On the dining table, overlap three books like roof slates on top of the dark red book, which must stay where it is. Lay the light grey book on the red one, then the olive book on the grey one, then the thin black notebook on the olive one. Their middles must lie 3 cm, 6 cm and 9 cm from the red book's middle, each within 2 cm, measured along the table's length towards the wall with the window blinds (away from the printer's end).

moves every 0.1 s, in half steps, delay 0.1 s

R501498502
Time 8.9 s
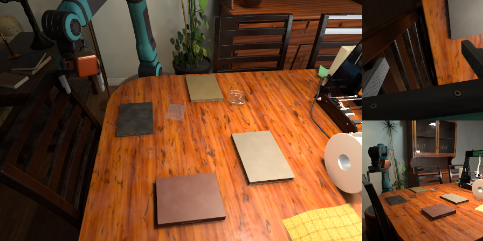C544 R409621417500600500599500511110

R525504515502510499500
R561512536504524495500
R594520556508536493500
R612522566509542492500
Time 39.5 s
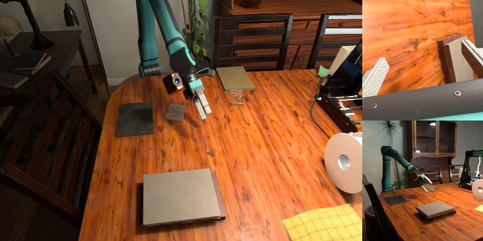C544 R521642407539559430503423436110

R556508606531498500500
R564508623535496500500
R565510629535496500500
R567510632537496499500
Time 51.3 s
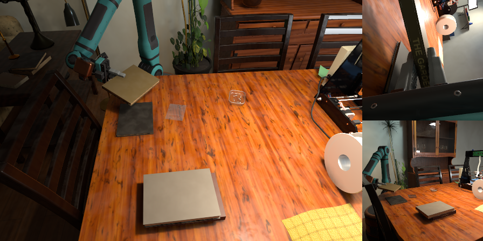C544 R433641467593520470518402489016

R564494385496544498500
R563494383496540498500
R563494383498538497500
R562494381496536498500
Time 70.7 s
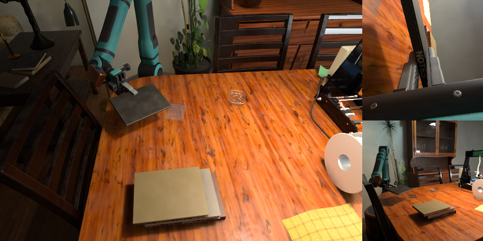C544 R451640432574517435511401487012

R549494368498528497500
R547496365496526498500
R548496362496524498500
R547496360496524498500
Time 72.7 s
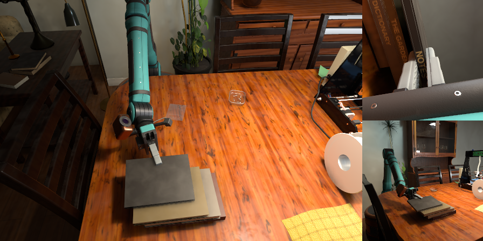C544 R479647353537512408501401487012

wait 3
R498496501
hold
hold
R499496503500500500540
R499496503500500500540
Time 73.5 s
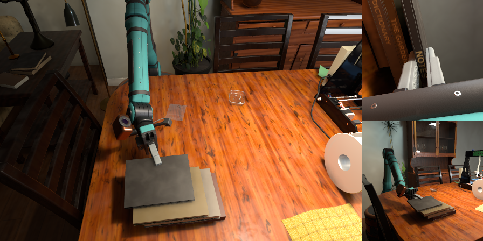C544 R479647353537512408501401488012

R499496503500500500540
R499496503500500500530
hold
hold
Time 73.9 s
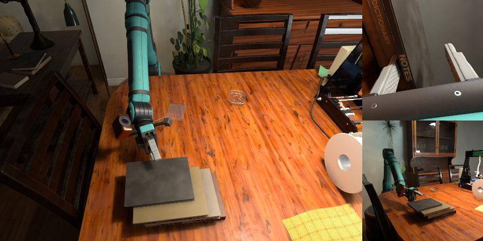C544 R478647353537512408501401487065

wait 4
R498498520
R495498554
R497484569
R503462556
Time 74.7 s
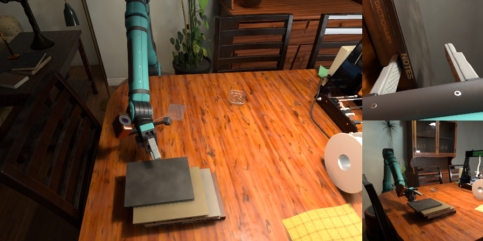C544 R478647356537512408501401487065

R511454519
R510466482500500500500
R510484462
R506494452
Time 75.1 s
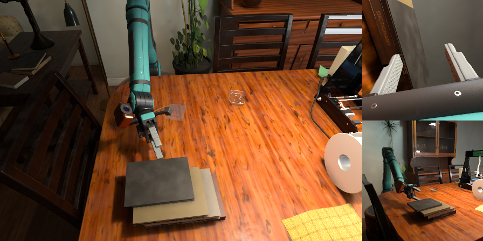C544 R479641362537512408501401487065

R506496455
R504496460
R503496470
hold
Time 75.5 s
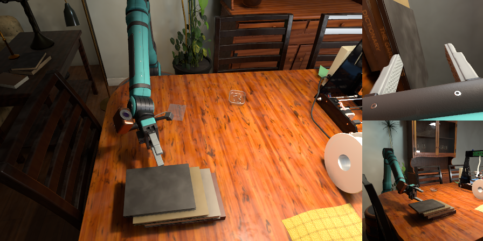C544 R480641354537512408501401487065

hold
hold
hold
R497458523
R494422545
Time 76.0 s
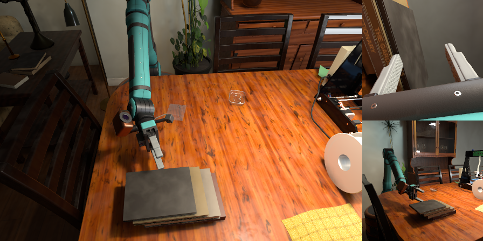C544 R480641352537512408501401487065

R493396570508500502500
R492402584518500503500
R492414584525500504500
R492422584527500502500
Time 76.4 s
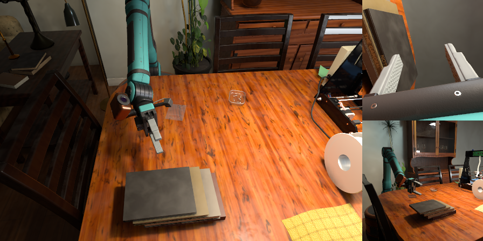C544 R479626362537517409502402482065

R492430577526500501500
R493436570523500503500
R491442563521500504500
R492454549515500502500
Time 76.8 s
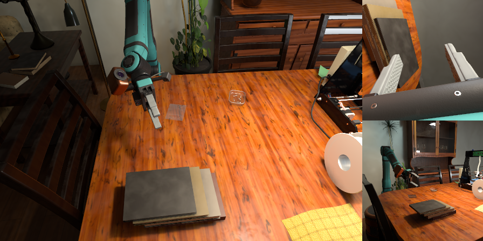C544 R478615375537531412503405468065

R495472531510502501500
hold
hold
hold
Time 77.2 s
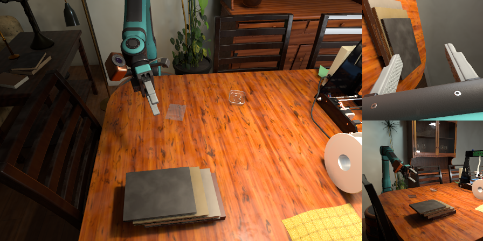C544 R477610380536536414504407463065

hold
hold
hold
hold
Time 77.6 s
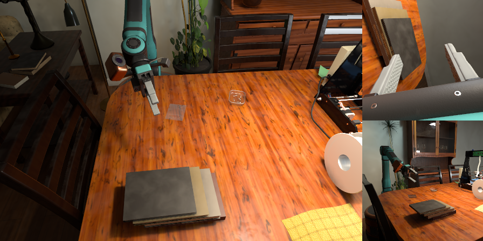C544 R477610380536536414504407463065

hold
hold
hold
hold
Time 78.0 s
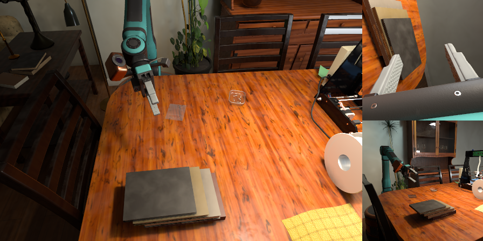C544 R477610380536536414504407463065

done
